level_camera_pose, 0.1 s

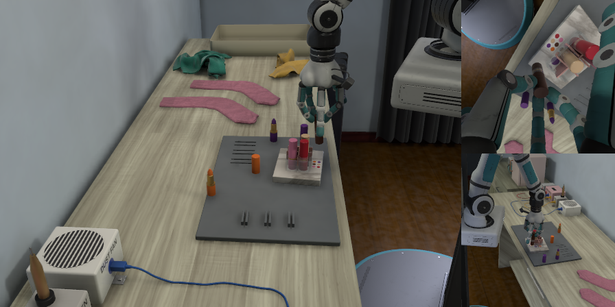R 205 518 1121, 0 100 -1, -90 0 44, 16, tips 0 -16 146, 106 -34 136, 10 15 147, -9 12 145, -106 -35 135. Camera 1435, -2 48 88, 100 3 0
R551629530500600499410500544016t500500500i500500500m500500500r500500500l500500500

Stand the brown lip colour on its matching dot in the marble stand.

R546622527499600498403499523001t500507497i495502504m496492496r502498499l505502504
